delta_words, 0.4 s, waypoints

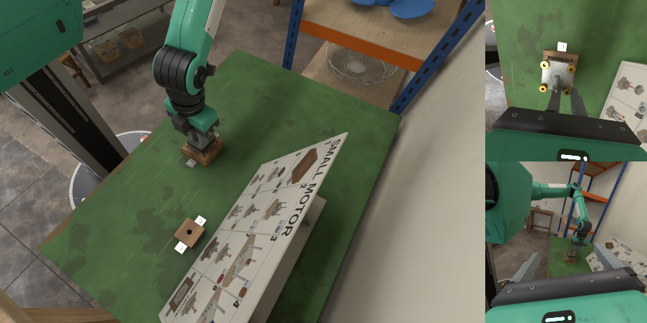R -470 288 142, 65 7 75, 70 -42 -57, 110. L -109 518 362, 1 100 0, 82 -1 -57, 20. Base. Camera 617, 0 87 50, 100 0 0

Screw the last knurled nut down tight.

R right 0 L right 1 up 1 cw 13 close 20 B500500500
